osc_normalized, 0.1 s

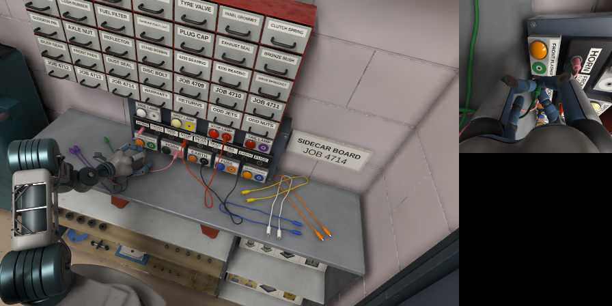R 620 244 766, 92 -25 -29, 3 -72 70, 6, tips 0 -11 155, 21 0 158, 0 14 157, -50 0 165. Base. Camera -96 -232 1644, 70 12 -70, 30 -94 14

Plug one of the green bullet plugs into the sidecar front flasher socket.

[0.059, -0.001, -0.021, 0.000, 0.000, 0.000, 1.00, 0.000, 0.000, 0.000, 0.000, 0.000, 0.000, 0.000, 0.000, 0.000, 0.000, 0.000, 0.000, 0.000, 0.000, 0.000]
